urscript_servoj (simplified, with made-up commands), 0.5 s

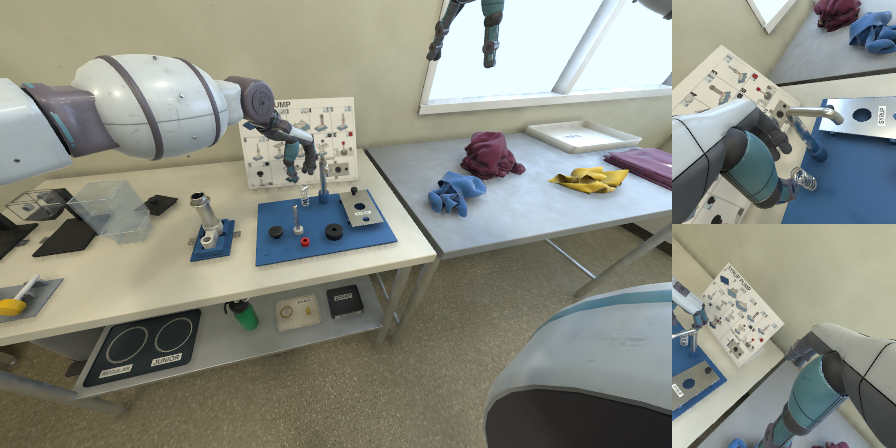R joints 40 100 21 96 98 -82 10, 601 -620 411, 0 0 -100, 100 0 0, 119, tips 21 -14 152, 30 130 154, 6 130 155. L joints 130 4 -101 72 101 -47 0, 795 -286 122, 0 1 -100, -41 91 1, 39, tips 22 -29 153, 34 -88 155, 9 -88 154. Torso joints 387. Base. Camera 222 -45 475, 62 -40 -68, -54 -84 0
right: servoj([0.6959, 1.7414, 0.3607, 1.6815, 1.7070, -1.4253, 0.1704])
right: rq_move(0)
right: set_thumb([0.021, -0.014, 0.152])
right: set_index([0.030, 0.130, 0.154])
right: set_middle([0.006, 0.130, 0.155])
left: servoj([2.2670, 0.0780, -1.7594, 1.2569, 1.7712, -0.8168, 0.0085])
left: rq_move(172)
left: set_thumb([0.022, -0.029, 0.153])
left: set_index([0.034, -0.088, 0.155])
left: set_middle([0.009, -0.088, 0.154])
set_torso([0.387])
set_base([0.000, 0.000, 0.0000])

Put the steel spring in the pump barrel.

right: servoj([0.6943, 1.7397, 0.3591, 1.6824, 1.7055, -1.4238, 0.1708])
left: servoj([2.2394, 0.0777, -1.7722, 1.2563, 1.7533, -0.7891, 0.0101])
left: rq_move(182)
left: set_thumb([0.022, -0.034, 0.152])
left: set_index([0.034, -0.084, 0.154])
left: set_middle([0.009, -0.085, 0.154])
set_torso([0.389])
set_base([0.000, 0.000, 0.0002])
